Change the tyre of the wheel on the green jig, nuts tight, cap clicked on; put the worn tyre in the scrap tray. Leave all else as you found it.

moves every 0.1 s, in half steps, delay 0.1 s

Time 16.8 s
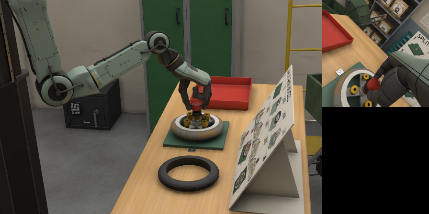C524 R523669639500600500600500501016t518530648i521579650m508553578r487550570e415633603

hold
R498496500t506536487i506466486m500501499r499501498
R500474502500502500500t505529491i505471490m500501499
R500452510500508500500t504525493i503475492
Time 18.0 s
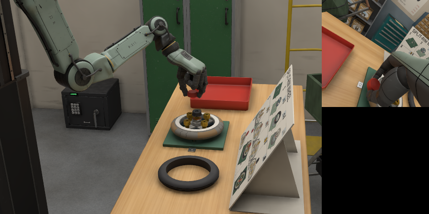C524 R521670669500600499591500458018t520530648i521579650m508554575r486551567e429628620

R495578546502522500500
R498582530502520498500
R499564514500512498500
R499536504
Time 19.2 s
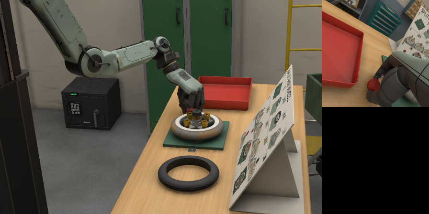C524 R520692680501600500581499441020t520528649i520580650m508554575r486551567e435623632

Rt501499500i500502500
Rt500496500i499505500
Rt500495500i499509500m500499506r500498505
Rt500494500i499510500m500499507r501497507
Rt500495500i499509500m500500507r501498509
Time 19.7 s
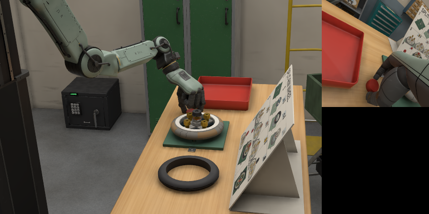C524 R520692680500600500581500441025t520525648i520584649m508553578r486550569e435623632

R500496498t500496500i500507500m500500507r500499507
R500474498t500499501m500499508r500500506
R501448494500502500500t500504500i501498500m500499506
R501430486500510500500t500511499i501490500m500499500r500501500
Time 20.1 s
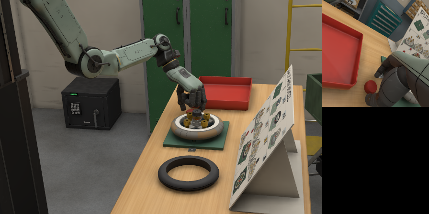C524 R520688680500600500581500441032t520521649i519593649m508553588r486548578e435623631

R501422472500518502500t500502500i500499501m500500501r500500501
R503420454500524502500i500499500
R506424438498528500500i499501500
R506430426498530500500
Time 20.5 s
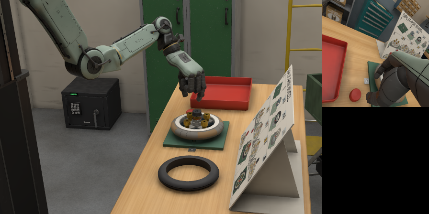C524 R521671672500600501571500430026t520525649i520589650m508552590r487548580e435624630

R505436420500532502500
R506442416500532502500
R507454412498530502500
R508474406498524502500
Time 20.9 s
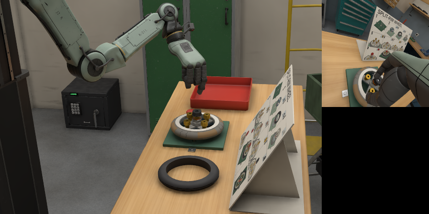C524 R522658655500600501553501415027t520524649i519588650m508552590r487548580e437624626

R506502414498522502500
R503540442498530500500
R501564474498532500500
R502566492498520500500
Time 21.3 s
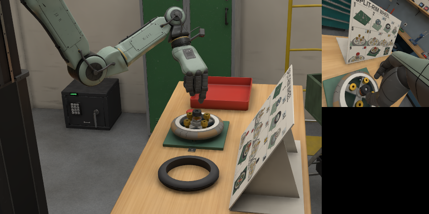C524 R523662639500600501535501406027t520524649i519588650m508552590r487548580e438625621

R502556500498508500500
R498542500
R498524500
R498510498
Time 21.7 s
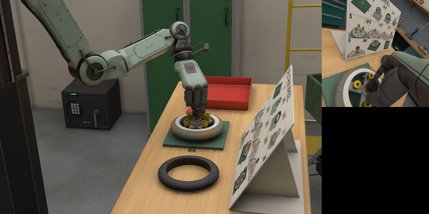C524 R523673639500600500529500404027t520524649i519588650m508552590r487548580e439625621

hold
hold
Rt500502500
Rt500506500i500496500
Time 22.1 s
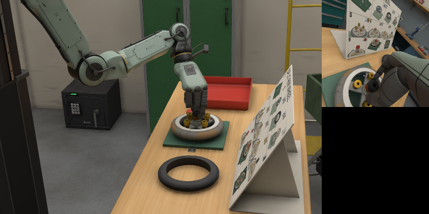C524 R523673639500600500529500404027t520524649i519588650m508552590r487548580e438625620

hold
Rt500505500i501495500
Rt500504500i501495500
Rt500504500
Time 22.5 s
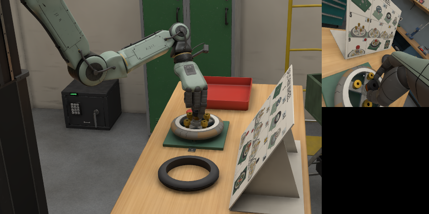C524 R523673639500600500529500404019t520530649i520584650m508552590r487548580e438625620

Rt500504500i500496500
Rt500505500i500496500
Rt499500500i500496500
Ri500496500
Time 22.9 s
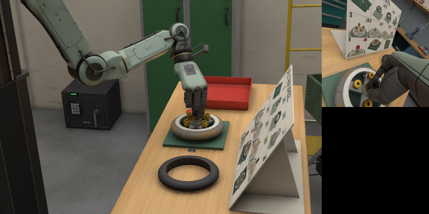C524 R523673639500600500529500404013t520534649i521579650m508552590r487548580e438625620

Rt500506498i500496499
Rt503527492i504478493m500500497r500500497
Rt505544481i507462482m500499496r500500496
Rt506551475i509455475
Rm500500496r500500496
Ri509454475m500500496
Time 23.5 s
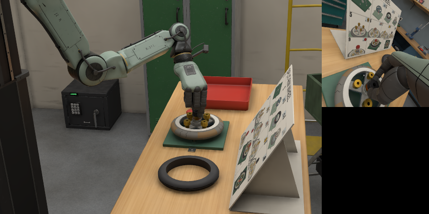C524 R523674639500600500529500404009t520536648i522576650m508552586r487548576e438625621

Rt506549475m500500496r500500497
Rm500500496r500501497
R500500498502496500500
R500500498502474500500m500500496r500501497
